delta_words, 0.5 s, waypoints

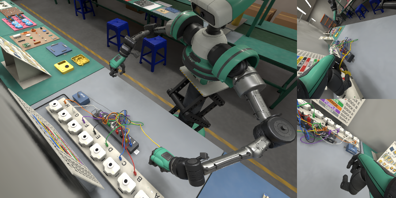R -155 672 795, 1 100 0, -81 1 -59, 11, tips 17 28 106, 18 66 107, 7 44 74, -10 40 66, -21 39 60. L 74 686 249, -27 96 -4, 55 12 -83, 2, tips 18 -34 107, 19 -56 110, 7 -45 63, -10 -43 56, -22 -41 51. Base. Camera 796, 4 74 67, 100 -6 0

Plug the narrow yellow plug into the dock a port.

R right 0 open 1t500500500i500500500m500500500r500500500l500500500 L left 16 down 15 near 76 tipaway 2 ccw 10 tipright 7 close 2t503477485i505523482m500500500r500500500l501501501 B500500500
